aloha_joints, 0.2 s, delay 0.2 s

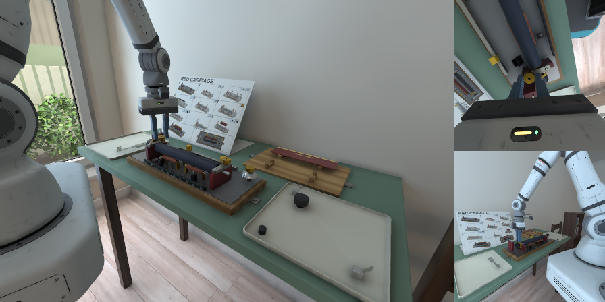R joints -37 20 125 0 35 128, 389 252 95, 0 0 -100, -100 1 0, 24. Torso joints 467. Base. Camera 179 -402 307, 55 75 -37, 81 -58 4
[-0.652, 0.346, 2.188, 0.009, 0.606, 2.230, 0.22, 0.467, 0.000, 0.000, 0.000]

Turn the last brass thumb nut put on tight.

[-0.653, 0.342, 2.192, -0.008, 0.597, 2.943, 0.35, 0.467, 0.000, 0.000, 0.000]
